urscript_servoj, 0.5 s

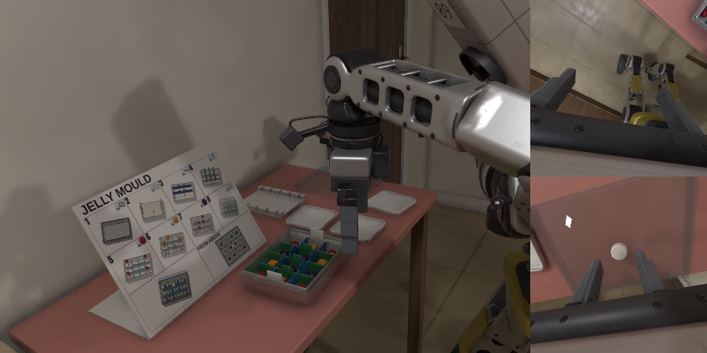R joints 81 73 -87 68 -90 83 -74, 441 -540 72, 0 1 -100, 94 -35 0, 44. L joints -4 119 34 124 -50 95 -134, 288 282 315, 0 0 -100, 0 -100 0, 110. Torso joints 403. Base. Camera 211 890 647, 29 -88 -38, -96 -28 -8
servoj([1.4063, 1.2680, -1.5231, 1.1945, -1.5695, 1.4473, -1.2871]) # right
rq_move(152) # right
servoj([-0.0735, 2.0841, 0.6003, 2.1578, -0.8647, 1.6571, -2.3441]) # left
rq_move(0) # left
set_torso([0.403])
set_base([0.000, 0.000, 0.0000])

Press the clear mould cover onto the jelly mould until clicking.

servoj([1.3521, 1.2369, -1.5362, 1.1699, -1.5676, 1.3879, -1.2806]) # right
set_base([0.000, 0.000, 0.0002])
